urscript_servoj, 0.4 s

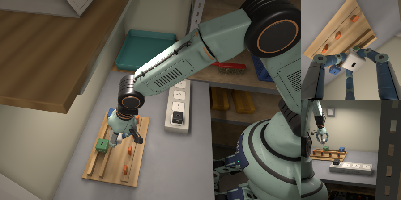R joints -9 29 96 -2 33 -8, 568 94 956, 26 4 -97, 91 31 25, 37, tips 0 -20 142, 27 11 145, -28 11 145. Torso joints 278. Base. Camera 398 439 1597, 9 -64 -76, -99 -17 2
servoj([-0.1619, 0.5030, 1.6679, -0.0410, 0.5766, -0.1352])
rq_move(188)
set_thumb([0.000, -0.020, 0.142])
set_index([0.027, 0.011, 0.145])
set_middle([-0.028, 0.011, 0.145])
set_torso([0.278])
set_base([0.000, 0.000, 0.0000])

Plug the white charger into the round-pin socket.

servoj([-0.0028, 0.2861, 2.0958, -0.0150, 0.2217, -0.7529])
rq_move(215)
set_thumb([0.000, -0.003, 0.132])
set_index([-0.012, -0.005, 0.120])
set_middle([0.011, -0.004, 0.120])
